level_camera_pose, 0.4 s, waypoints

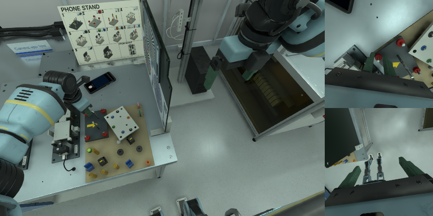R 188 306 267, 0 100 0, 95 0 30, 110. L -318 610 322, 1 100 1, 81 0 -58, 26. Base. Camera 655, 3 87 50, 100 -4 0
R547577317500600500595500530110 L421653331501600501581500442026 B500500500

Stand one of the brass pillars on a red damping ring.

R547576317 L424634323501600500581500442029
